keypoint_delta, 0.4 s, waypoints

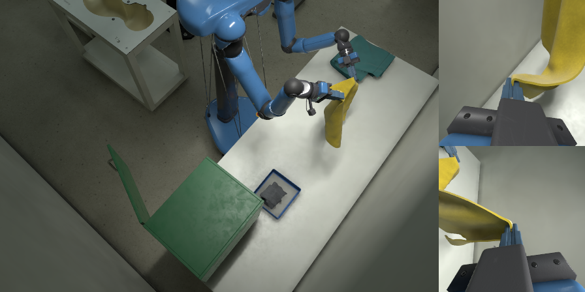R 467 1209 748, 94 34 1, 34 -93 -14, 3. L 638 1433 992, 27 39 -88, -81 58 1, 3. Base. Camera 2608, -3 92 40, 100 3 0

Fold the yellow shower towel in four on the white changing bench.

R478543496492510471490519470 L517451521517512513506513509 B500500500
